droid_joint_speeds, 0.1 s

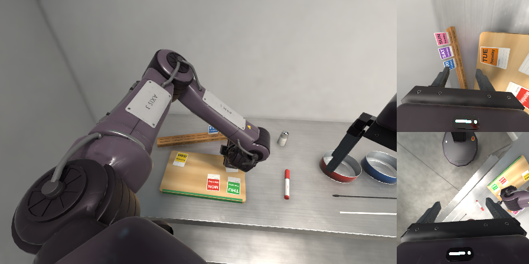R joints 146 11 -102 97 -84 55 173, 376 8 451, 0 0 -100, 0 100 0, 110. L joints 99 41 -133 99 -74 -47 -74, 539 387 105, 47 62 -63, -55 -35 -76, 64. Torso joints 808. Camera 110 65 675, 47 56 -68, 76 -65 0

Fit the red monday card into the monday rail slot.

[-0.03, 0.01, 0.01, 0.03, 0.03, -0.03, 0.04, 0.00, 0.08, 0.50, 0.09, 0.61, 0.11, 0.06, -1.96, 0.42, 0.013]
